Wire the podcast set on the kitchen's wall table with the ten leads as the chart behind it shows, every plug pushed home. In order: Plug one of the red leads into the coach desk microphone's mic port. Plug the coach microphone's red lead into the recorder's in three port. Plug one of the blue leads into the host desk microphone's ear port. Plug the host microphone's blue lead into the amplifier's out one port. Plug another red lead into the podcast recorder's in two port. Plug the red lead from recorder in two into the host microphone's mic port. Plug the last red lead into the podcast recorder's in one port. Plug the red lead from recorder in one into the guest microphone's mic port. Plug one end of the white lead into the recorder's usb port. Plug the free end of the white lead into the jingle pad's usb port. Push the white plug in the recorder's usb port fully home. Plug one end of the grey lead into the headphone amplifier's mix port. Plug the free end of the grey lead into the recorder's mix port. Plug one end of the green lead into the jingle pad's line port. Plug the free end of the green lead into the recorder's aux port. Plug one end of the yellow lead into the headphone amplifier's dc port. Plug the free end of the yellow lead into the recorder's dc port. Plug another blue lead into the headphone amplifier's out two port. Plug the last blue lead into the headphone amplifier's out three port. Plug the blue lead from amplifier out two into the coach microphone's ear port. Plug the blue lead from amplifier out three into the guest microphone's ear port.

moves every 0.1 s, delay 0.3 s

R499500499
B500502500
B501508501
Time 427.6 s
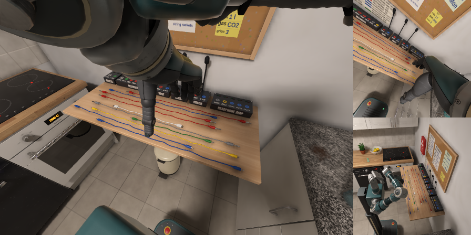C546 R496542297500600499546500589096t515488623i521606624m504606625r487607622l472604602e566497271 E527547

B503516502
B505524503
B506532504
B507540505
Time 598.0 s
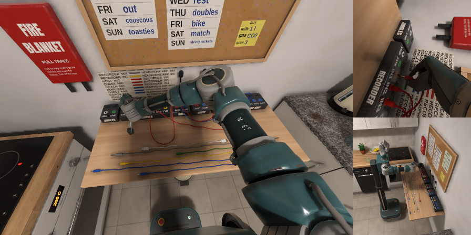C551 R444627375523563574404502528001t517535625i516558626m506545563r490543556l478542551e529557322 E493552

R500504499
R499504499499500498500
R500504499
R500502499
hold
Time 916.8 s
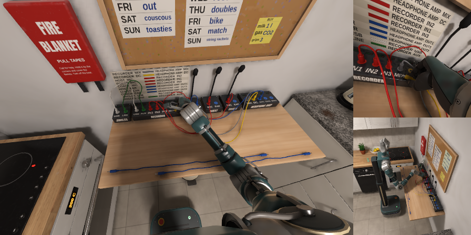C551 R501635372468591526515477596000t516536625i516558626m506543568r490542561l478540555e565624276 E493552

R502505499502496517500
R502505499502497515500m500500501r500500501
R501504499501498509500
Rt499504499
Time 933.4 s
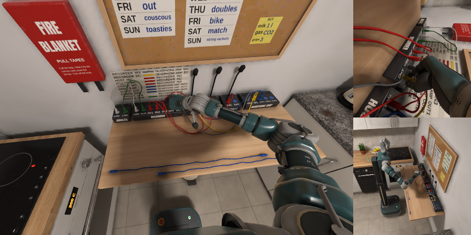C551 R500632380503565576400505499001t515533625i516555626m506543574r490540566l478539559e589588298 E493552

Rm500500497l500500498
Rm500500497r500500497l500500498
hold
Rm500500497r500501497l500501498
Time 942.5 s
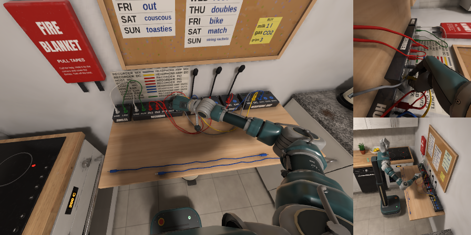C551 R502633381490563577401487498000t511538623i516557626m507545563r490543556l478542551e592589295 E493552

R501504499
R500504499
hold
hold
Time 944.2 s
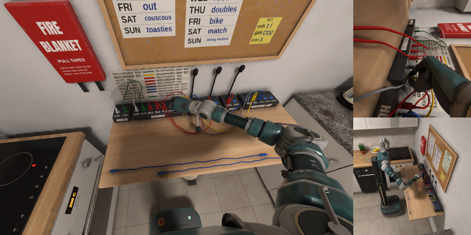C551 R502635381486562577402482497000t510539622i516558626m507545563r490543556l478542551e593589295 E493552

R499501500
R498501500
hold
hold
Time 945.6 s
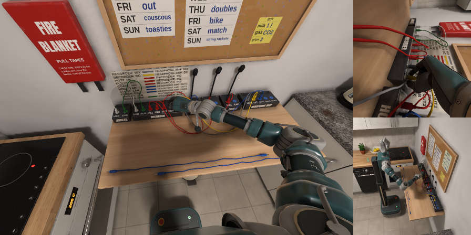C551 R502635381488563577401484498005t515533624i516562625m507543572r490540565l479539558e592589294 E493552

R499499496t501499500
R499497493
R499494489i500499500
R501488483501500501500
R504484477500501501500t500501500
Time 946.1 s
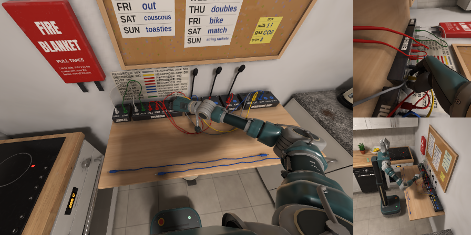C551 R502635380488563577401484498007t515531624i515563625m506543574r490540566l478539559e593590293 E493552

R511480473498504501500
R518477470496508502500
R526475469494512503500
R533475468493515504500
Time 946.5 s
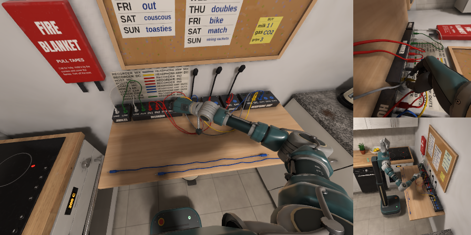C551 R503630373488563577402483499007t515531624i515562625m506543574r490540566l478539559e598591287 E493552

R537478469492517505500
R540482470491518505500
R542489472491518505500
R545494474491517504500
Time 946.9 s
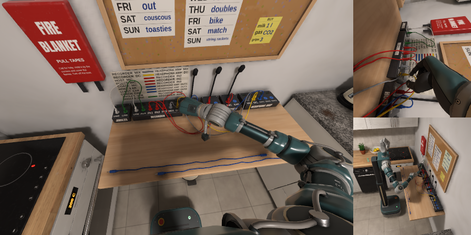C551 R513621362497568573403479515006t515532624i515562625m506543574r490540566l478539559e605591277 E493552

R547498474491517504500
R548498475491517504500
R547499474491518505500
R546499475491517505500
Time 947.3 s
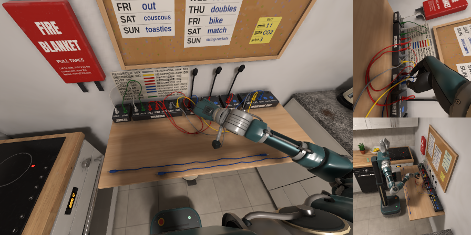C551 R533616349509578562413476544006t515532624i515562625m506543574r490540566l478539559e618577260 E493552

R545499475491517505500e504409487
R545499475490517505500e496419485
R548498475491518505500e492435478
R548500474490517504500
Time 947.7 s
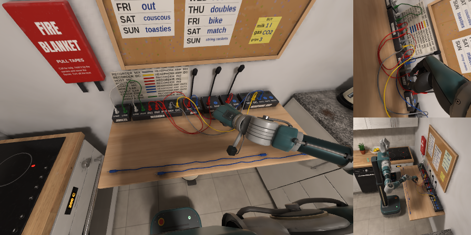C551 R553616339517586548428478566006t515532624i515562625m506543574r490540566l478539559e623546253 E493552

R548500474490517504500
R548502475490518505500
R547507475491518505500
R545513476491518504500
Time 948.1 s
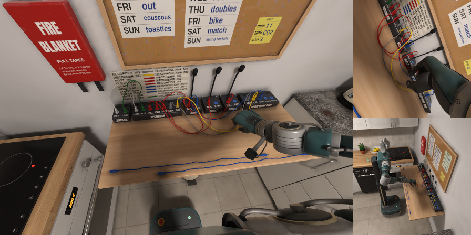C551 R573616328521593531448483584006t515532624i515562625m506543574r490540566l478539559e620523243 E493552

R542519477491517504500
R538523479492515504500
R529527483493512503500
R519528488495508502500
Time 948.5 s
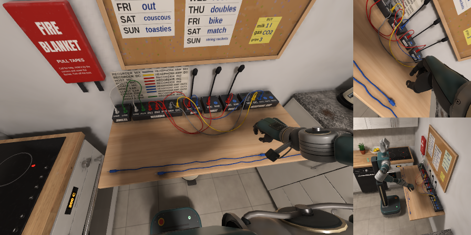C551 R593620318520597514472492596006t515532624i515562625m506543574r490540566l478539559e617516237 E493552

R509523494
R502516498
R499508499500501499500
hold
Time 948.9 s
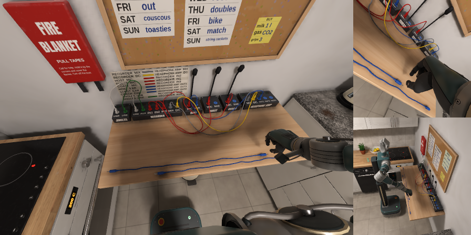C551 R603631311517599503487499599006t515532624i515562625m506543574r490540566l478539559e619521237 E493552

R499499500
R499499500
hold
hold
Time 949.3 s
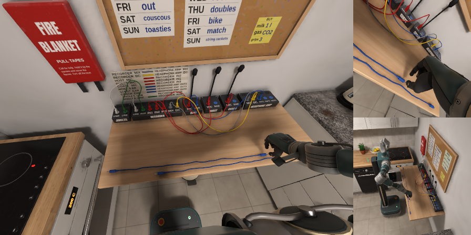C551 R604634311517598503488499599006t515532624i515562625m506543574r490540566l478539559e620523237 E493552

R497506499500501500500
R496513499
R495519499500502500500
R496520500500502500500
R497517499
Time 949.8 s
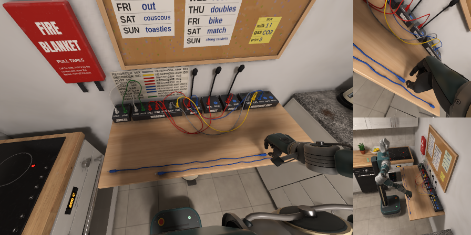C551 R603636311517598502488500599006t515532624i515562625m506543574r490540566l478539559e620524237 E493552

R498512500
R498508499
R499505499
R500502499
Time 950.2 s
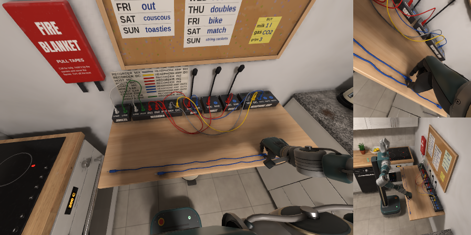C551 R602643310517599502490500600006t515532624i515562625m506543574r490540566l478539559e622531239 E493552

hold
hold
Rt500502500i500498500
Rt500504500i501496500
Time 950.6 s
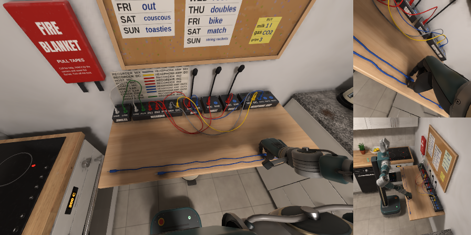C551 R602645311517598502490500600006t515532624i515562625m506543574r490540566l478539559e623533240 E493552

hold
Rt500505500i501496500
Rt500505500i500496500
Rt500506500i499501500
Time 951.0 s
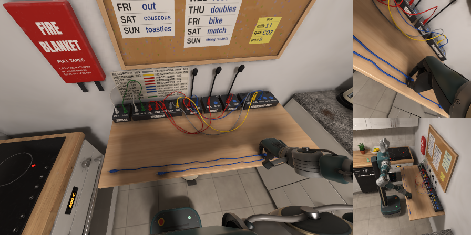C551 R602645311517598502490500600003t515534625i516559625m506543574r490540566l478539559e623533240 E493552

Rt500505499i500496499
Rt500511496i501491497m501500497r500500498l501500498
Rt501512496i502489497r500500497
Rm500500497l501501497
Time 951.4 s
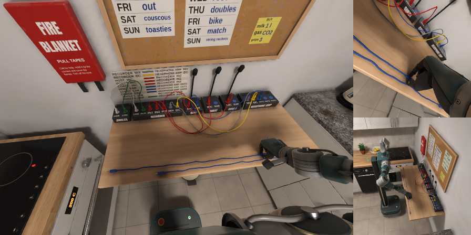C551 R602645311517598502490500600001t515535626i516559626m506543574r490540566l478539559e623533241 E493552

Rm500500497r500500497
Rm500500497r500500497l500500498
Rm500500497l500500498
Rm500500497r500500497l500500498
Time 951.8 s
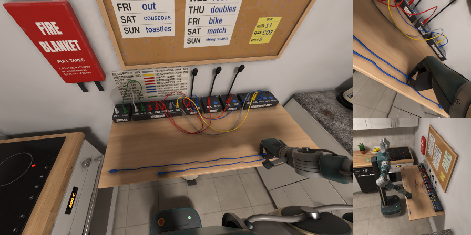C551 R603645311517598502490500600000t515536625i516557626m506543571r490540563l479540557e623533240 E493552

R499500500
R499499500m500500497r500501497l500501498
R499495500
R498490500t501509497i501492497m500500497r500501498l500501498
R496481499500499500500t500506498i500494498m500501498r500501499
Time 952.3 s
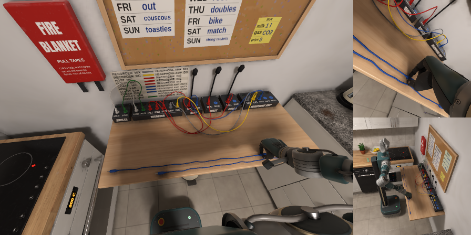C551 R602645311517598502490500600000t515536625i516557626m506544567r490540559l479540554e623533240 E493552

R493475499501498500500i500495498m500500501r500501501l500500501e494478495
R490470500502497501500
R486470503503496501500t501507498m500500503r500500502l501499502
R482475511503496501500
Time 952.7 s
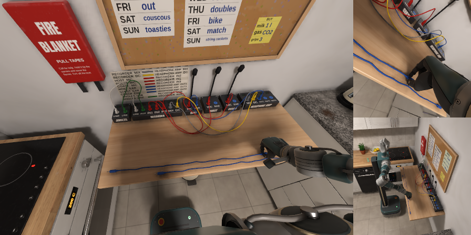C551 R602641310517599502490500599000t515536625i516557626m506544564r490541557l478541552e622530239 E493552

R479485520503496501500
R475494527502496501500
R474498531503496501500
R473499531503496501500
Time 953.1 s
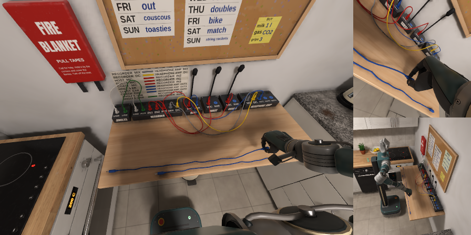C551 R597630313516599506485496599000t514536625i516558625m507544567r490541559l479540554e619521237 E493552

R473499531503496501500
R472499531503496500500
R473500531503496500500
R473500531503496501500
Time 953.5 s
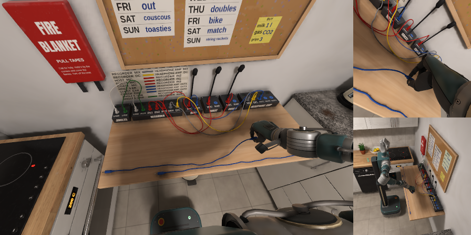C551 R587628324514598511479493598000t514536625i516558625m507544567r490541559l479540554e621528245 E493552

R474499531503497501500
R475499531504497501500
R477499532504496501500
R481499534503496500500
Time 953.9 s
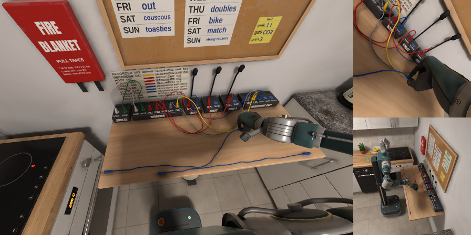C551 R576628338513598514474489596000t514536625i516558625m507544567r490541559l479540554e624544251 E493552

R485499536503496500500
R489500538503496501500
R492500538503496501500
R494500539503496501500
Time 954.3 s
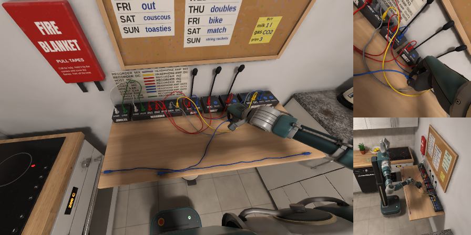C551 R566628353511598519468485594000t514536625i516558625m507544567r490541559l479540554e620572259 E493552

R495500538504496501500t501507498i501492498
R495503533503497500500t501508498
R496505526503498500500t501509498i501491498m500500499r499501499l500501499
R497506515t501510497i501491497m500500498r499501498
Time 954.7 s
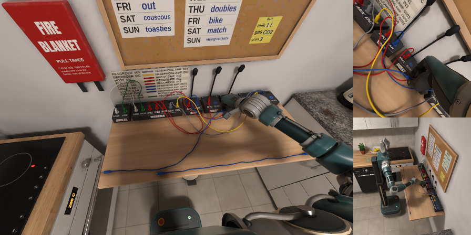C551 R563628370508597523463481591000t514536625i516558625m507544567r490541559l479540554e613583268 E493552

R499506507501499500500m500500497l500501498
Rt501507498i501494498m500500499l500500499
Rm500500501r500500501l500499501
Rr500499502
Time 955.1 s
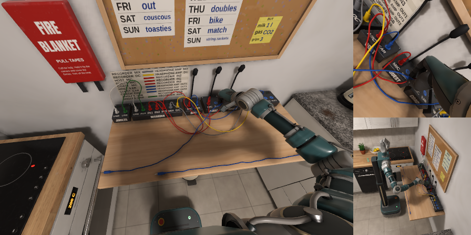C551 R562630379507596526460478589000t514536625i516557626m507544566r490542559l479541553e609587273 E493552

Rm500500502l501499502
hold
hold
hold
hold
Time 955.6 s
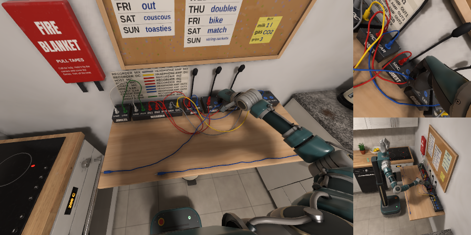C551 R562631380507596527460478589000t514536625i516558626m507544567r490541560l479540554e609588273 E493552

hold
R498504498501502500500
R496507497501503500500
R496509497500503500500
R497506498
R498507498500501500500m500499501r500500501
R498509498501500498500t502506499l500500501
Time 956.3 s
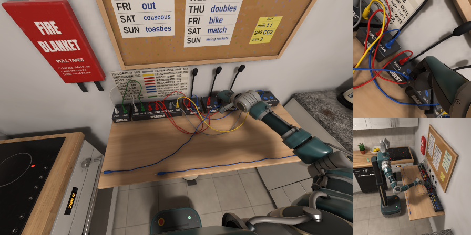C551 R562633380507596527462477590000t514536625i516558626m507544567r490541560l479540554e608589273 E493552

R498509498502502493500t503505499i501494498
R497509499504503488500m500500501
R497509499505504485500i501494498r500500501
R497509499506504484500
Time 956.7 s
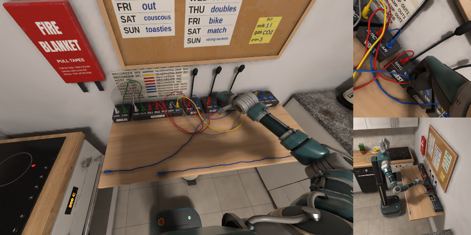C551 R562634380509596528463477590000t512537624i516558626m507544568r490541560l479540554e608590273 E493552

R497509499506504483500m500500501l501500501
R497509499506504483500
R497509499506505483500
R498509499506505483500t503503500
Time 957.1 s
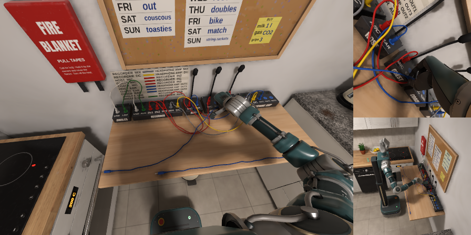C551 R561634380530589535463477590000t512538624i516559626m507544569r490541561l478540555e604597274 E493552

R498508499505504485500
R498507499505503487500
R500506499503502492500
R501505499501501496500
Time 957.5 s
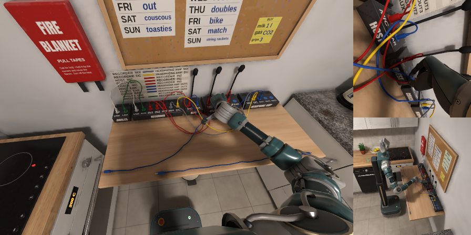C551 R561635380551576540463477590000t511538624i516559626m507544570r490541562l479540556e598603275 E493552

hold
hold
hold
hold
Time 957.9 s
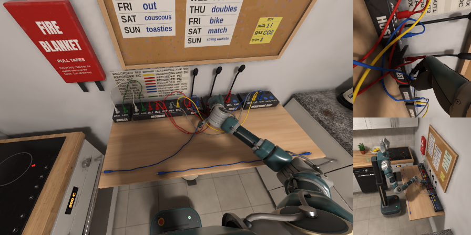C551 R561635380559569542463476590000t511538624i516559626m507544570r490541562l479540556e596605275 E493552

hold
hold
hold
R501503499t504504499i501494499
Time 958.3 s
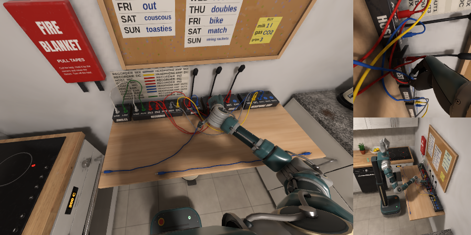C551 R561635380559569542463477590000t511539624i516558626m507544570r490541562l479540556e596605275 E493552

R501501499t504508497i501490497m500500498r500500499l500500499e503496501
R501499499m500500497r500500497l500500498
R501496497t504508498
R501493489m500500497l500501498
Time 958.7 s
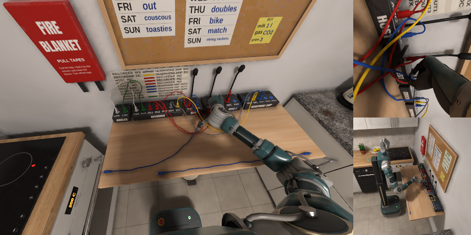C551 R561635380559569542463477590000t511539624i516557626m507544570r490541562l479540556e596604275 E493552

R501491479m500500497r500501497l500501498
R502492469499500501500
R504492464
R504493461499499501500m500501498r500501498l500501499
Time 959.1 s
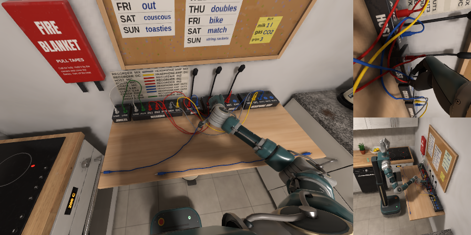C551 R562633376559569542463477590000t513537625i516556625m507544566r490541559l478540553e599602272 E493552

R505494461
R507495463499500501500e522478479
R510495468499500501500e522474481
R518496478e522469483
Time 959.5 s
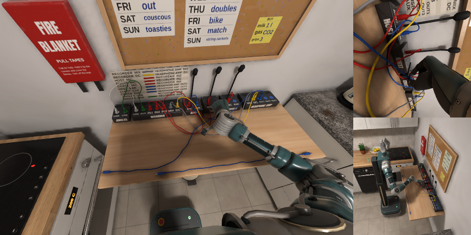C551 R563631362558570541463477590000t513536625i516557626m507544564r490543556l478541552e607597264 E493552

R526498489499500501500
R530499500499500501500
R529499509
R520499518499500501500
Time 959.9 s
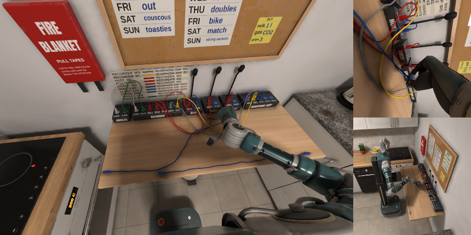C551 R569629351557571541463478590000t513536625i516557626m507545563r490543556l478542551e616586257 E493552

R511499527
R501499534500500501500
R496499537500499501500
R494499538
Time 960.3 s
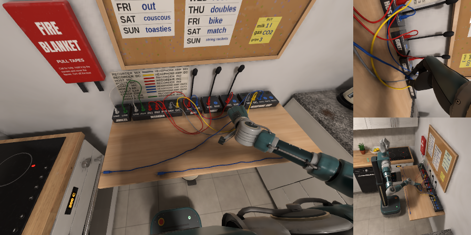C551 R579630356555573540463478591000t513536625i516557626m507545563r490543556l478542551e617582257 E493552

R494500537500500501500
R494503532499500501500
R495505525
R497506515500499501500
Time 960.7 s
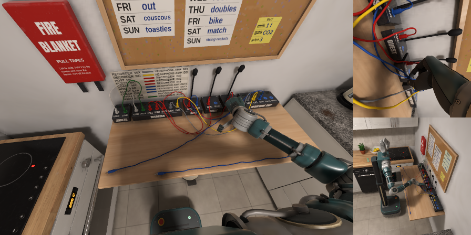C551 R578630372554574540463478590000t513536625i516557626m507545563r490543556l478542551e610591266 E493552

R499506506
hold
R499501499
hold
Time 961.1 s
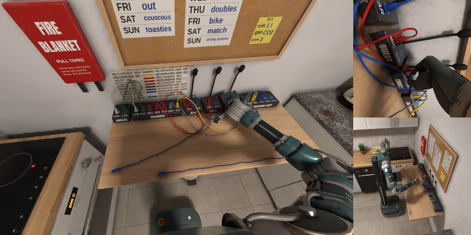C551 R577632381553575539463479590000t513536625i516557626m507545563r490543556l478542551e606594271 E493552

hold
hold
R498503499501501500500
R497506499502501500500t502509497i501492497m500500501r500500501
